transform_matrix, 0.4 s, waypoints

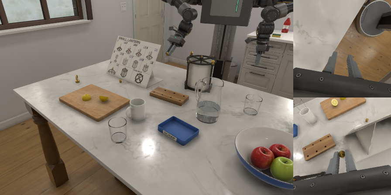R 617 -254 215, 61 -31 -73, -46 -89 0, 16. L 448 283 179, -1 1 -100, -100 -4 1, 28. Base. Camera 1889 206 622, -79 -38 -48, -44 90 0
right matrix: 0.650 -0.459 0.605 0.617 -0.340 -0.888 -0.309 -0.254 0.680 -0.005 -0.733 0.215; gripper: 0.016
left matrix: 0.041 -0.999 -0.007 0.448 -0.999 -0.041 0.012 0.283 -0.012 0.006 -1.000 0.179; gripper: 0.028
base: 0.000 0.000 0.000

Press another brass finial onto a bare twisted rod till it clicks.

right matrix: 0.701 -0.302 0.646 0.620 -0.224 -0.953 -0.203 -0.237 0.678 -0.002 -0.735 0.277; gripper: 0.000
left matrix: 0.041 -0.999 -0.006 0.448 -0.999 -0.041 0.012 0.282 -0.013 0.005 -1.000 0.179
